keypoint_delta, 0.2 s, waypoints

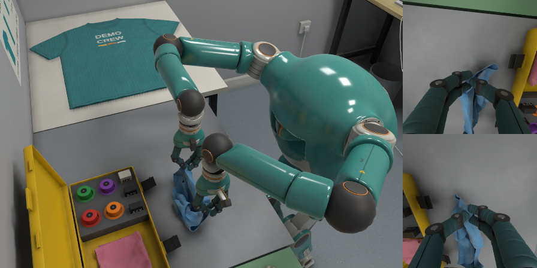R -43 826 717, -7 100 -3, 95 7 31, 0, tips 0 -9 146, 12 4 146, -12 4 147. L 21 826 555, -6 100 -3, -93 -6 -37, 0, tips 0 7 145, 12 -4 146, -12 -4 147. Base. Camera 1689, 0 70 72, 100 0 0

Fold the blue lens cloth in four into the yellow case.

R500499500495499498503500501t500520489i500486493m500484492 L500499500500500499500500499t500481490i500514493m500516492 B500500500
